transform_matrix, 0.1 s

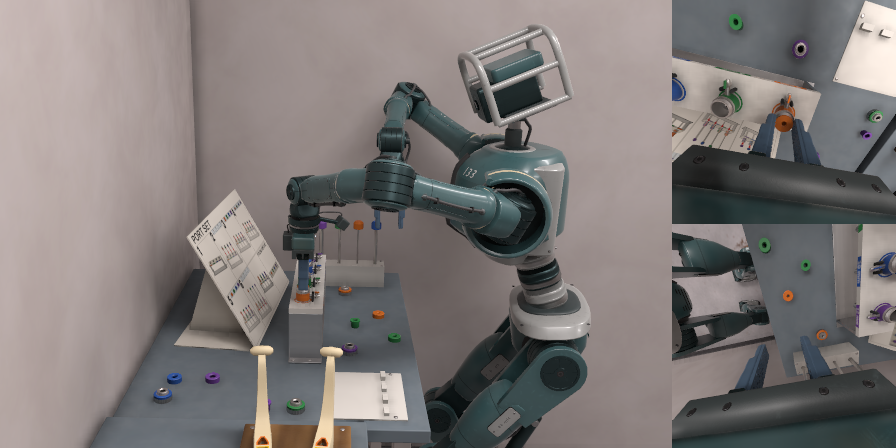R 305 -64 993, -1 0 -100, 99 14 -1, 45. L 470 197 926, 1 -1 -100, -14 99 -1, 24. Base. Camera 189 1678 1525, 14 -95 -29, -99 -15 2
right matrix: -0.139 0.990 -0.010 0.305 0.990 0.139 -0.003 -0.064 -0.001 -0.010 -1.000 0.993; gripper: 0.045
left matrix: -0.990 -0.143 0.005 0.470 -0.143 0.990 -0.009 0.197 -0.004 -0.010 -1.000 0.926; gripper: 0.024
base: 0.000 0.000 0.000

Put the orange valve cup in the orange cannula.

left matrix: -0.990 -0.143 0.005 0.470 -0.143 0.990 -0.008 0.197 -0.004 -0.009 -1.000 0.916; gripper: 0.014
